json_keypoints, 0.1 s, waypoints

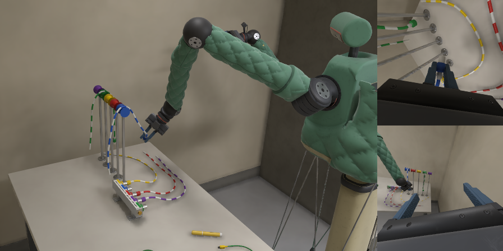R 826 35 1383, 29 95 -7, 87 -23 43, 110. L 696 650 990, 28 58 -77, -70 -42 -58, 18. Camera -729 1644 1855, 68 -61 -41, -65 -76 5
{"right": {"points": [791.3, -79.2, 1392.0, 769.8, 50.4, 1355.1, 882.9, 20.1, 1411.5]}, "left": {"points": [662.3, 580.6, 1081.8, 683.0, 641.8, 978.9, 709.7, 657.8, 1000.8]}}

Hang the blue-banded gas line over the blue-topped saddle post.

{"right": {"points": [791.6, -80.2, 1391.5, 770.1, 49.4, 1354.7, 883.1, 19.0, 1411.2]}, "left": {"points": [643.7, 634.2, 1037.6, 669.1, 701.9, 941.4, 686.3, 705.7, 950.7]}}
